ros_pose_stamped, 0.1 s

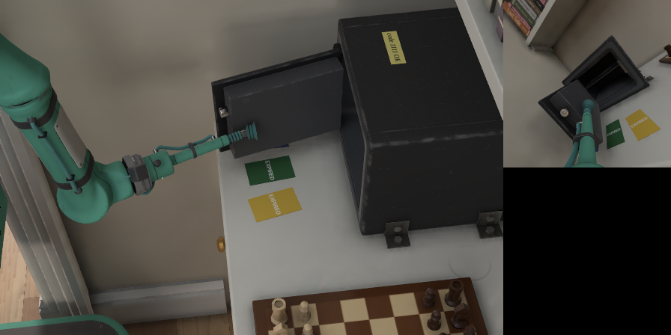R 192 -568 942, 34 -94 0, -81 -29 -50, 40. Camera -790 -514 2021, 64 -3 -77, -10 -99 -5
pose: {position: {x: 0.1917, y: -0.5685, z: 0.9420}, orientation: {x: 0.454, y: -0.544, z: 0.663, w: 0.242}}
gripper: {position: 0.0400}

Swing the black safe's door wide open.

pose: {position: {x: 0.2254, y: -0.5529, z: 0.9424}, orientation: {x: 0.454, y: -0.543, z: 0.664, w: 0.242}}
